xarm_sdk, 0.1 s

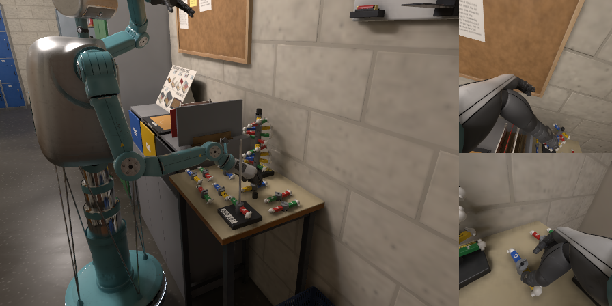R 523 -374 49, 48 31 -82, 53 -85 -1, 31, tips 15 15 124, 15 79 125, 6 44 74. L 432 51 666, 31 -78 -55, -92 -39 3, 96, tips 15 12 123, 21 -106 124, 4 -106 125. Base. Camera -58 -1225 595, 45 80 -38, 87 -49 0
right.set_servo_cartesian([522.6, -373.7, 48.9, -179.6, -35.1, 31.9])
right.set_gripper_position(271)
right.move_thumb(15.1, 15.5, 124.3)
right.move_index(15.1, 78.5, 125.2)
right.move_middle(6.3, 43.7, 74.0)
left.set_servo_cartesian([432.1, 51.1, 666.4, 176.3, -56.7, -63.8])
left.set_gripper_position(850)
left.move_thumb(15.2, 11.9, 123.1)
left.move_index(21.2, -105.6, 124.2)
left.move_middle(4.1, -106.2, 125.3)
base.move(0.0, 0.0, 0.0)

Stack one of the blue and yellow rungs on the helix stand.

right.set_servo_cartesian([534.0, -367.2, 29.6, -180.1, -34.9, 31.9])
right.set_gripper_position(217)
right.move_thumb(15.0, 19.4, 124.3)
right.move_index(15.0, 73.6, 125.2)
right.move_middle(6.3, 43.7, 73.5)
left.set_servo_cartesian([432.6, 51.4, 666.3, 176.3, -56.7, -63.8])
base.move(-0.1, -0.1, 0.0)
